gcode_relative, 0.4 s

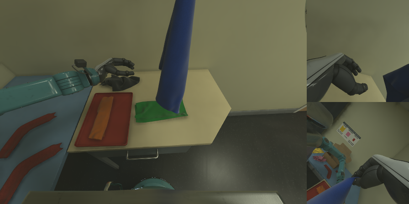R 489 -59 1378, -11 41 -90, -23 87 43, 0, tips 15 42 125, 22 49 125, 5 45 124. L 542 95 1079, 10 -96 -24, -99 -10 0, 36, tips 15 -21 125, 21 -73 125, 4 -73 125. Base. Head 0 52. Camera 142 0 1361, 62 0 -78, 0 -100 0

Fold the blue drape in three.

T1 G91 G1 X16.8 Y-4.7 Z4.9 A0.6 B0.1 C-11.4 S0.3
T2 G91 G1 X-10.3 Y-3.0 Z-22.7 A-2.3 B-0.2 C5.9 S36.6
